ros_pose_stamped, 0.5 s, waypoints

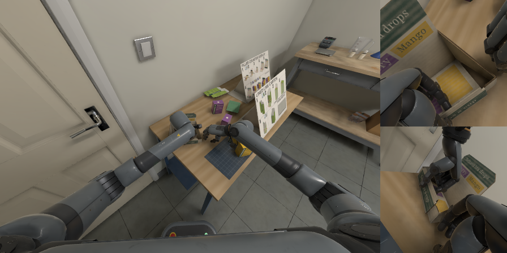R 564 -137 26, 12 19 -97, 51 83 23, 21, tips 17 30 123, 25 68 124, 6 67 124, -14 68 121. L 560 8 25, -29 -4 -96, -95 -7 29, 2, tips 14 -31 123, 24 -55 122, 6 -45 63, -14 -43 57. Base. Camera 126 -3 639, 66 -3 -75, -4 -100 0
right_pose: {position: {x: 0.5638, y: -0.1375, z: 0.0257}, orientation: {x: 0.268, y: 0.957, z: 0.109, w: 0.031}}
right_gripper: {position: 0.0211}
right_thumb: {thumb_x: 0.0174, thumb_y: 0.0299, thumb_z: 0.1226}
right_index: {index_x: 0.0255, index_y: 0.0682, index_z: 0.1241}
right_middle: {middle_x: 0.0056, middle_y: 0.0669, middle_z: 0.1241}
right_ring: {ring_x: -0.0145, ring_y: 0.0683, ring_z: 0.1210}
left_pose: {position: {x: 0.5603, y: 0.0076, z: 0.0246}, orientation: {x: 0.725, y: -0.673, z: -0.094, w: 0.114}}
left_gripper: {position: 0.0024}
left_thumb: {thumb_x: 0.0138, thumb_y: -0.0313, thumb_z: 0.1230}
left_index: {index_x: 0.0243, index_y: -0.0550, index_z: 0.1223}
left_middle: {middle_x: 0.0056, middle_y: -0.0453, middle_z: 0.0632}
left_ring: {ring_x: -0.0135, ring_y: -0.0426, ring_z: 0.0567}
base: {forward: 0.0000, left: 0.0000, turn_left: 0.000}

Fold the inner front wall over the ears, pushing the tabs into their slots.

right_pose: {position: {x: 0.5638, y: -0.1131, z: 0.0192}, orientation: {x: 0.268, y: 0.957, z: 0.109, w: 0.031}}
right_gripper: {position: 0.0257}
right_thumb: {thumb_x: 0.0171, thumb_y: 0.0259, thumb_z: 0.1234}
right_index: {index_x: 0.0256, index_y: 0.0684, index_z: 0.1244}
right_middle: {middle_x: 0.0056, middle_y: 0.0684, middle_z: 0.1245}
right_ring: {ring_x: -0.0150, ring_y: 0.0690, ring_z: 0.1211}
left_pose: {position: {x: 0.5614, y: 0.0085, z: 0.0192}, orientation: {x: 0.725, y: -0.673, z: -0.095, w: 0.114}}
left_gripper: {position: 0.0000}
left_thumb: {thumb_x: 0.0158, thumb_y: -0.0503, thumb_z: 0.1171}
left_index: {index_x: 0.0236, index_y: -0.0453, index_z: 0.1184}
left_middle: {middle_x: 0.0056, middle_y: -0.0453, middle_z: 0.0631}
left_ring: {ring_x: -0.0134, ring_y: -0.0428, ring_z: 0.0574}
base: {forward: 0.0000, left: 0.0000, turn_left: -0.001}
